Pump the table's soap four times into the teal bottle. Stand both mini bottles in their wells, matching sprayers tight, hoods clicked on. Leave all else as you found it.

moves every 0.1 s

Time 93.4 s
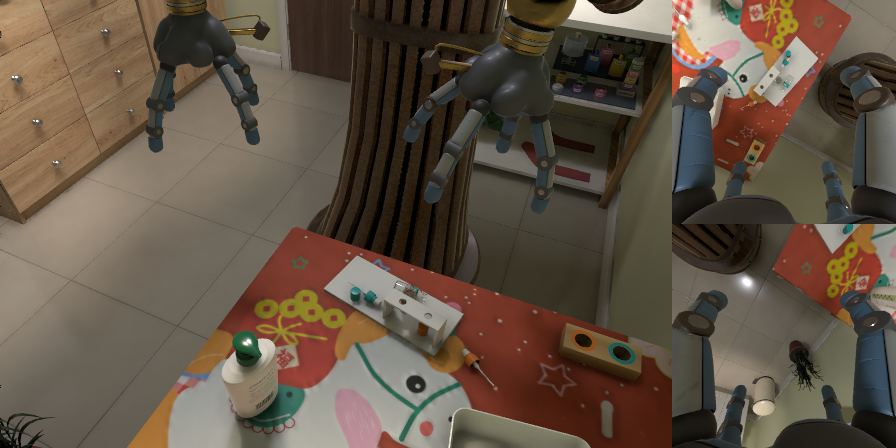C544 R446619443502599489439492421195t500390679i609500679m500609679r391500679e481576545 L553614401482598493426491566195t500610679i610500679m500390679r390500679e632568483

R500499501 L500499501
B504502498
B513505494
B524510488
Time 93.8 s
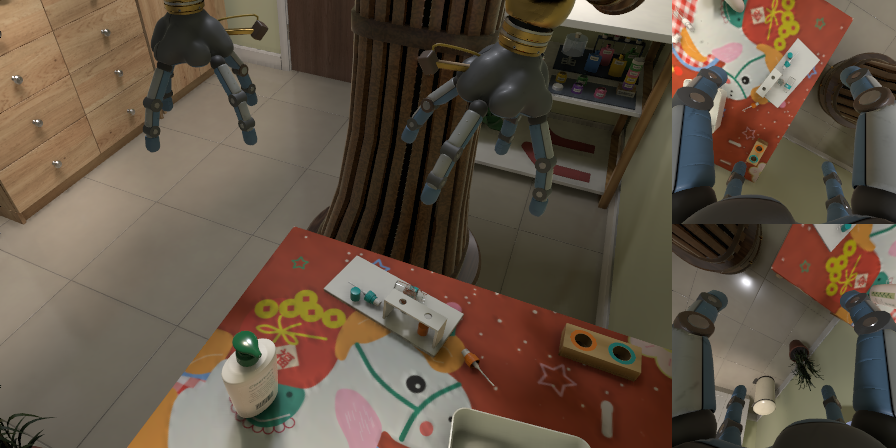C544 R445619441501599488438492422195t500390679i609500679m500609679r391500679e481576543 L551613398482598493426492567195t500610679i610500679m500390679r390500679e631568480

B534514483
B540517480
R500501497 B542517479
B539516480
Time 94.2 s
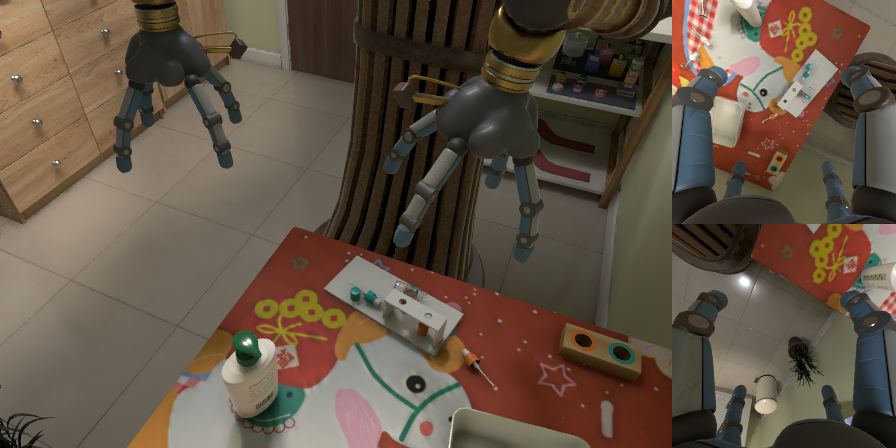C544 R438620427501599489433492426195t500390679i609500679m500609679r391500679e480576528 L541614377482598495431491571195t500610679i610500679m500390679r390500679e626568457

B533514483
B523510488
L501497506 B510504494
hold
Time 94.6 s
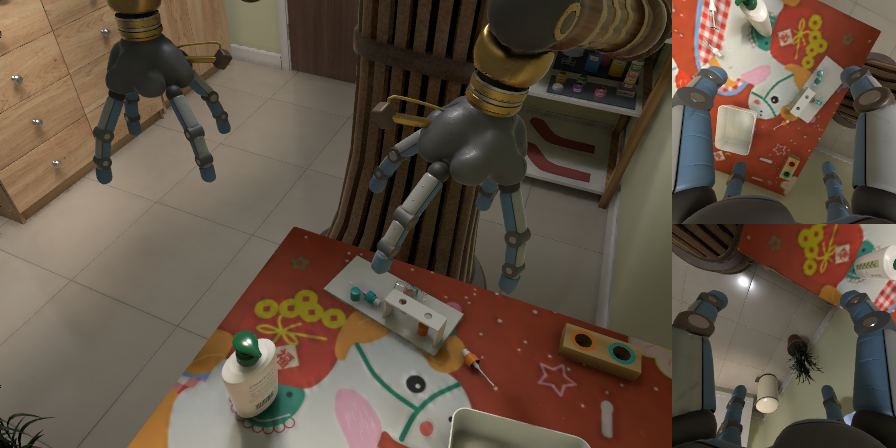C544 R434619421500599489431492428195t500390679i609500679m500609679r391500679e480576520 L536614369482598495433491574195t500610679i610500679m500390679r390500679e623568443

hold
hold
hold
hold
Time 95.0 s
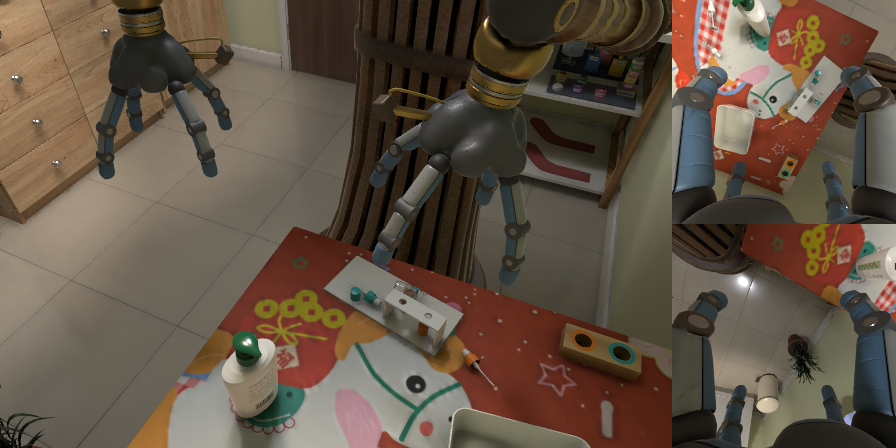C544 R434619423500599489431492428195t500390679i609500679m500609679r391500679e480576520 L536614370482598495433491574195t500610679i610500679m500390679r390500679e623568443

hold
hold
hold
hold
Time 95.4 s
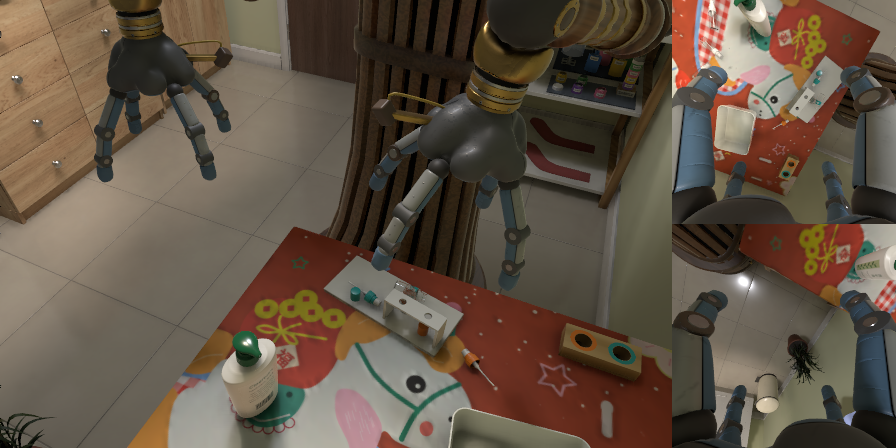C544 R434619422500599489431492428195t500390679i609500679m500609679r391500679e480576520 L536614369482598495433491574195t500610679i610500679m500390679r390500679e623568443

hold
R499503501e499503497 L500503501e498504499
R499510500e499510497 L499510500e498511499
R500518500e499517498 L499518501e498518499
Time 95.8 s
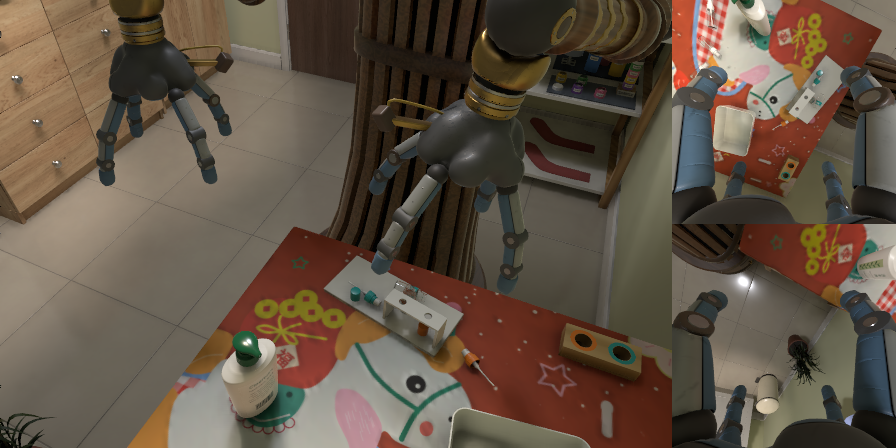C544 R434621422500599489431492428195t500390679i609500679m500609679r391500679e480578520 L536616370482598495433491574195t500610679i610500679m500390679r390500679e623570443

R500523501e500520499 L500523501e499521500
R500524501e500521500 L501523502e499521501
R500521502e500520499 L501521502e499521500
R501520502e500520499 L500520502e498521499
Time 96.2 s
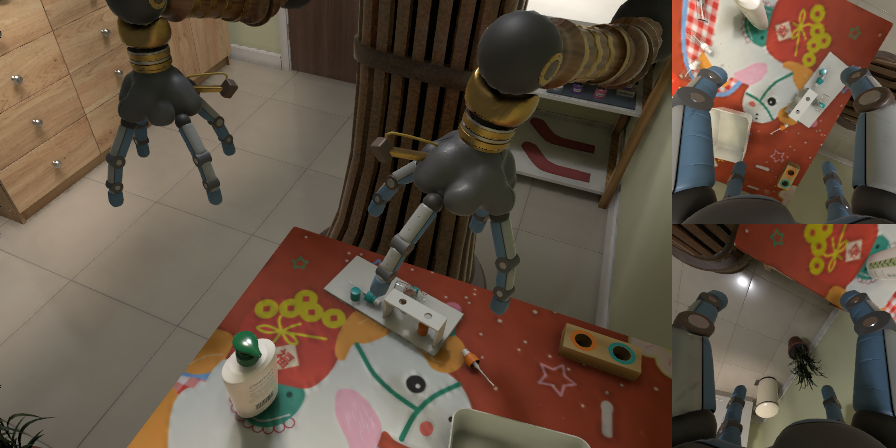C544 R434633422500599489431492428195t500390679i609500679m500609679r391500679e480587520 L536628370482598495433491574195t500610679i610500679m500390679r390500679e623579444

R499516502e499520498 L499516501e498521498
R500509501e499516497 L499508501e497516497
hold
R500499501
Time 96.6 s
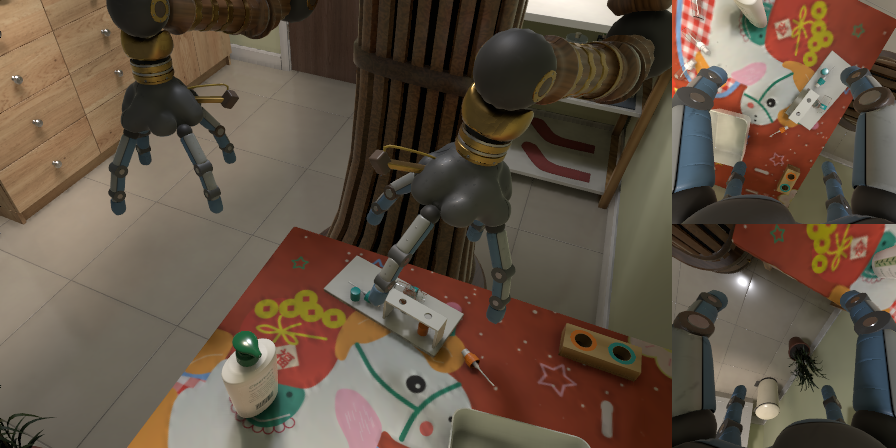C544 R434636422500599489431492428195t500390679i609500679m500609679r391500679e480594520 L536631369482598495433491574195t500610679i610500679m500390679r390500679e622586443

hold
hold
hold
Ri503500499r497500499
Ri513500494r487500494
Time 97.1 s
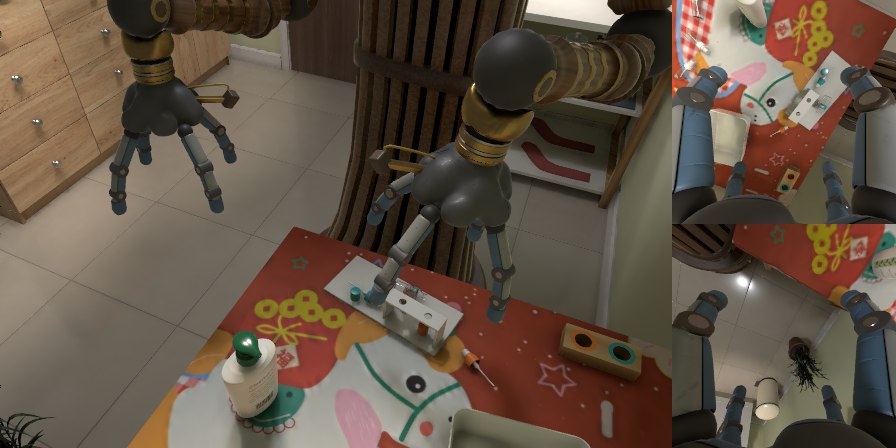C544 R434637422500599489431492428195t500390679i611500679m500609679r389500679e480593520 L536631370482598495433491574195t500610679i610500679m500390679r390500679e622585443

Ri523500489r477500489
Ri526500486r474500486
Ri522500486r478500486
Ri515500488r485500488
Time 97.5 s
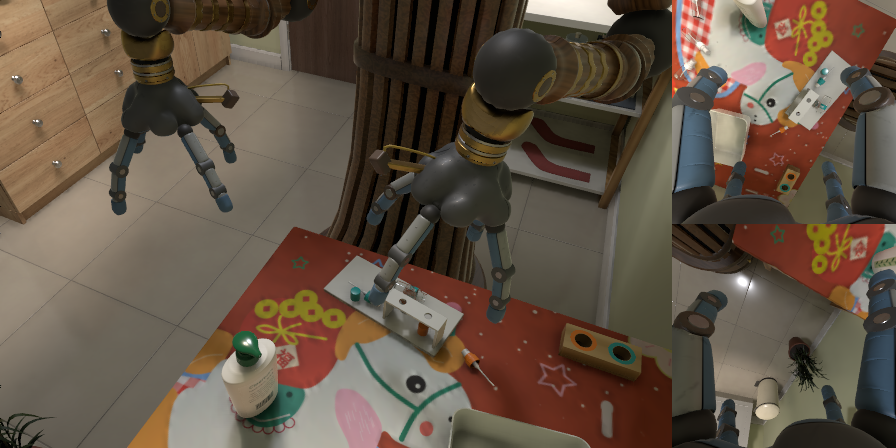C544 R434636422500599489431492428195t500390679i639500663m500609679r361500663e480593520 L536631370482598495433491574195t500610679i610500679m500390679r390500679e622585443

Ri509500492r491500492
hold
hold
Li503500499r497500499
Li513500495r487500495
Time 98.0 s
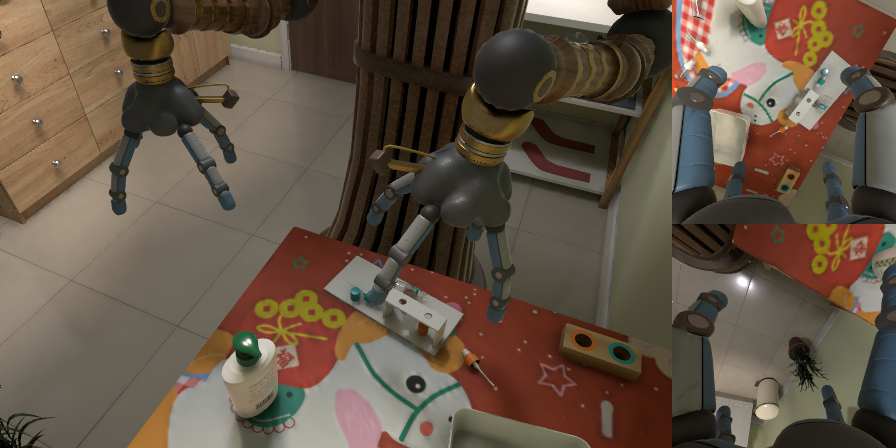C544 R434637422500599489431492428195t500390679i646500657m500609679r354500657e480593520 L536631370482598495433491574195t500610679i611500678m500390679r389500678e622585443

Li523500489r477500489
Li529500483r471500483
Li523500484r477500484
Li514500489r486500489
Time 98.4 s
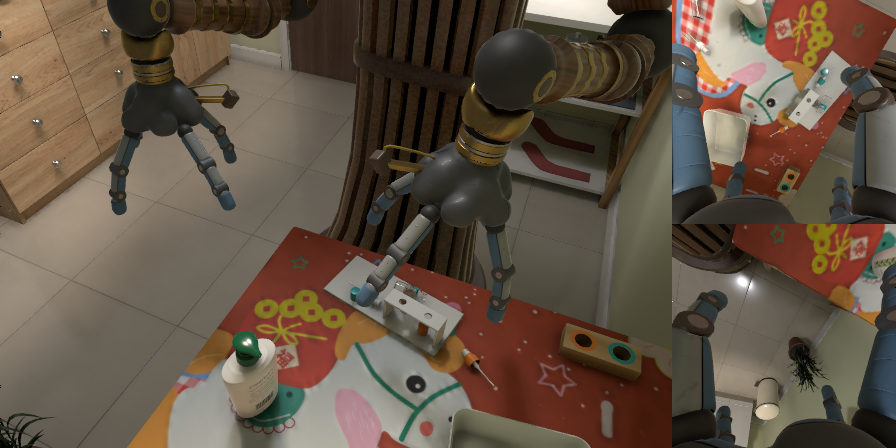C544 R434637422500599489431492428195t500390679i646500657m500609679r354500657e480593520 L536631370482598495433491574195t500610679i641500662m500390679r359500662e622585443

Li507500494r493500494
hold
Rt500501500 Lt500499500m500501500
R507501499500497501500t500506500m500494500 L503500502500501501500t500494500m500506500
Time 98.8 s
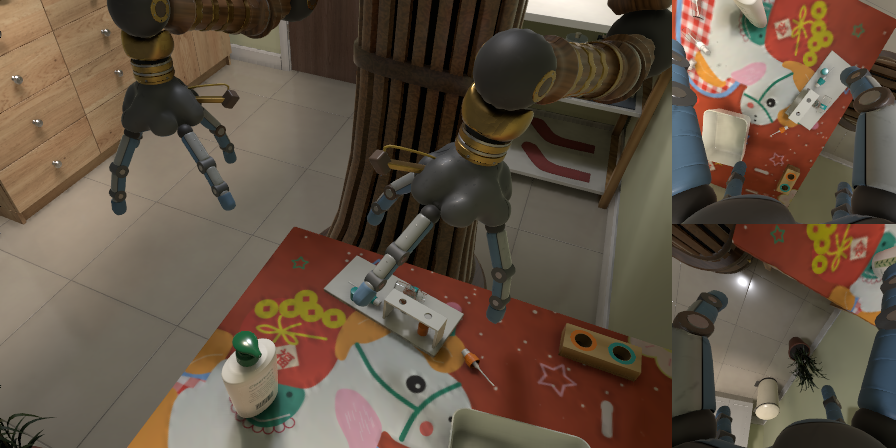C544 R434637422500599489432492428195t500391679i646500657m500609679r354500657e480593520 L536631370481598495433491574195t500609679i646500657m500391679r354500657e622585443

R517504497499491502500t500512500m500489500 L507501504500503503500t500489500m500512500
R528507495499486503500t500511500m500489500 L511502506500505505500t500489500m500512500
R537509493499482503500t500509500m500489500 L513503508500506506500t500491500m500511500
R545511491498478504500t500506500m500489500 L515504508500506507500t500494500m500511500
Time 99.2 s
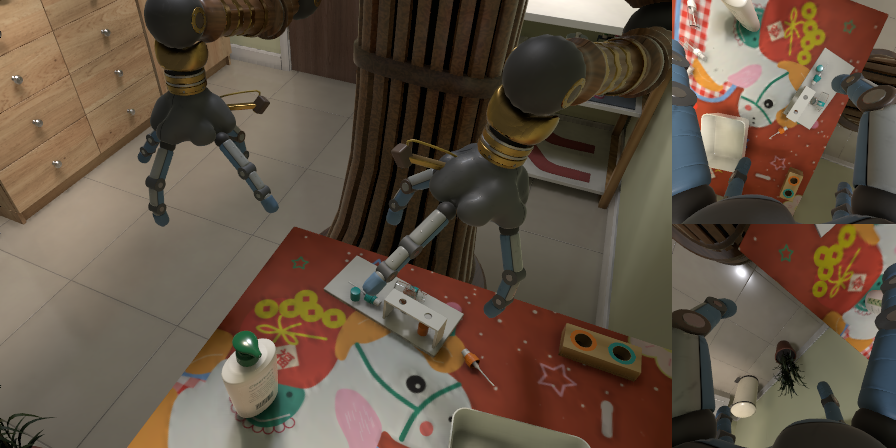C544 R448640419499599487451488414171t500405679i646500657m500595679r354500657e482593523 L540632372474596496440487579171t500596679i646500657m500406679r354500657e630583446

R551513489498474505500t500505500m500489500 L517504509500507508500t500495500m500511500
R555515488498473506500t500505500m500489500 L519504510500508509500t500495500m500511500
R556515488498473506500t500506500m500489500 L521505511499509510500t500493500m500511500e533484516
R556514488499472506500t500507500m500489500 L523506512499510511500t500492500m500511500e534482518
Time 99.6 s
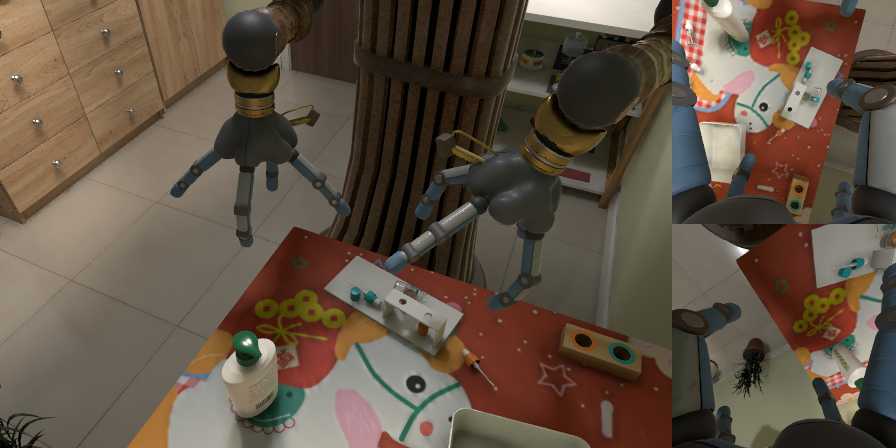C544 R472647413495599484492484402150t500412679i646500657m500581679r354500657e484593526 L549635376460592500453480586150t500588679i646500657m500419679r354500657e644578453

R555514488499472506500t500508500m500489500 L524506513499510512500t500492500m500511500e531483520
R555514488499472506500t500508500m500489500 L524506513498510512500t500492500m500512500
R555514488499472507500t500508500m500489500 L524507513498510512500t500492500m500512500
R555514488499473507500t500508500m500488500 L523506511498509512500t500492500m500512500
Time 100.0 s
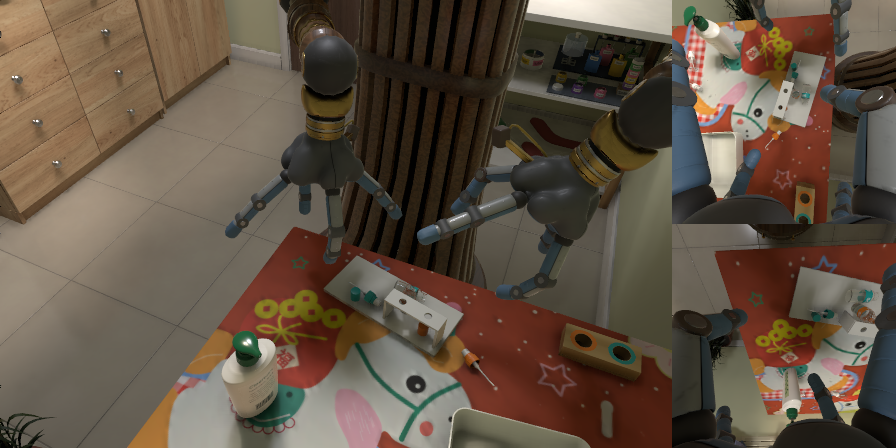C544 R497654406491598481537486408127t500422679i646500657m500569679r354500657e485593523 L559638382445583504471476592125t500578679i646500657m500433679r354500657e657570462

R555514488500473507500t500508500m500488500 L522506511497508511500t500492500m500512500
R554513488500473507500t500508500m500488500 L520505511497507510500t500492500m500512500
R552513489500474507500t500510500m500488500 L518505510497506510500t500490500m500512500
R547512491500477506500t500511500m500487500 L516504509498506509500t500489500m500513500e507493509
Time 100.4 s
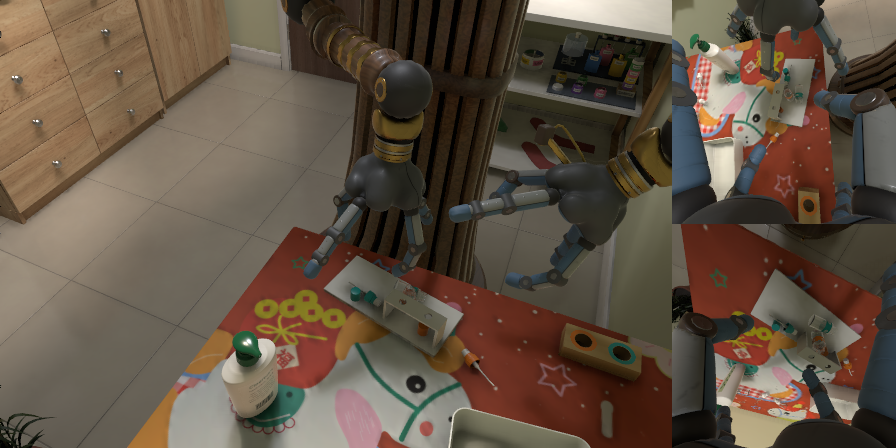C544 R521660400488597478572493431102t500433679i646500657m500554679r354500657e488593513 L568640386432573507484477596100t500567679i646500657m500447679r354500657e661566471

R541510492501480505500t500512500m500494500 L514504509498505507500t500488500m500513500e506495506
R533510493501483504500t500512500m500494500 L513504507498505506500t500488500m500513500
R525510494500485503500t500513500 L511503507498504506500t500487500m500513500
R515511497500490502500t500502499m500496499 L507501505498503504500t500487500m500513500
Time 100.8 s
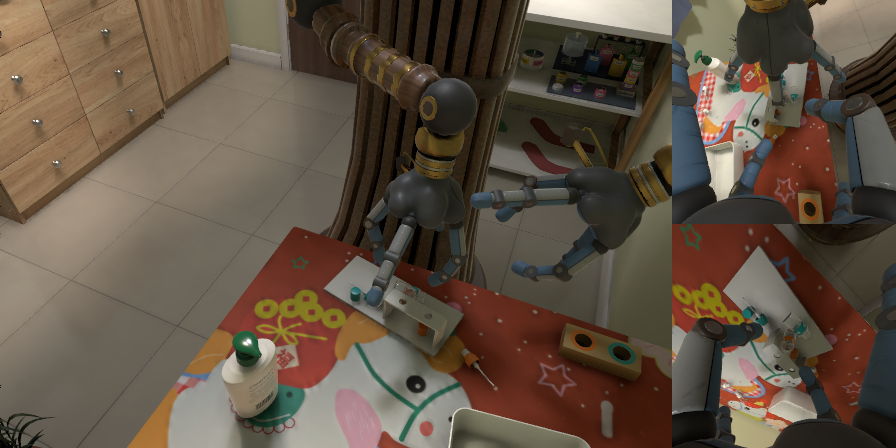C544 R535665396487596476587500451079t500448679i646500657m500547679r354500657e491591504 L573641388426567509493479597070t500551679i646500657m500462679r354500657e663565474

R506511499500496501500t500510497i497500503m500484495r503500503 Lt500487500m500513500
R500507500t500504500i501500500m500500499r499500500 L500499502t500487499m500506499
R499502500t500506499i499500501m500494498r501500501 Lt500487499m500506499
Rt500512496i493500505m500487495r507500505 Lt500487500
